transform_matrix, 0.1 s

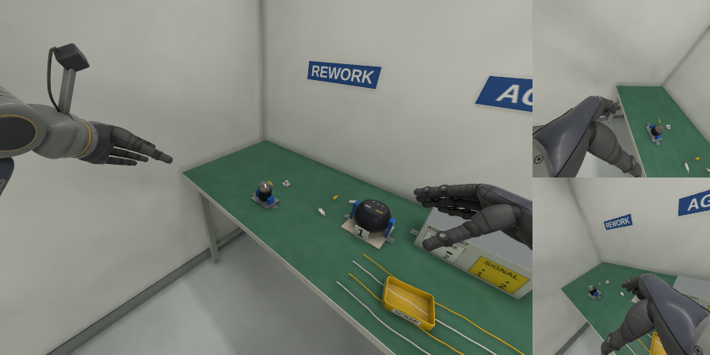R 417 -212 1124, 26 75 -60, 96 -26 9, 96, tips 15 -12 123, 21 106 124, 4 106 125, -13 107 122, -28 104 102. L 481 309 1168, 55 -55 -63, -61 -78 15, 96, tips 15 12 123, 21 -106 124, 4 -106 125, -13 -107 122, -28 -104 102. Base. Camera 118 14 1374, 82 13 -55, 16 -99 0
right matrix: 0.088 0.961 0.262 0.417 0.605 -0.260 0.753 -0.212 0.792 0.092 -0.604 1.124; gripper: 0.096; thumb: 0.015 -0.012 0.123; index: 0.021 0.106 0.124; middle: 0.004 0.106 0.125; ring: -0.013 0.107 0.122; little: -0.028 0.104 0.102
left matrix: 0.574 -0.609 0.547 0.481 -0.301 -0.778 -0.551 0.309 0.761 0.152 -0.630 1.168; gripper: 0.096; thumb: 0.015 0.012 0.123; index: 0.021 -0.106 0.124; middle: 0.004 -0.106 0.125; ring: -0.013 -0.107 0.122; little: -0.028 -0.104 0.102
base: 0.000 0.000 0.000

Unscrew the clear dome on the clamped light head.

right matrix: 0.088 0.961 0.262 0.418 0.605 -0.260 0.753 -0.211 0.792 0.092 -0.604 1.124
left matrix: 0.574 -0.610 0.547 0.482 -0.301 -0.778 -0.551 0.310 0.762 0.152 -0.630 1.167
base: 0.028 0.055 -0.091
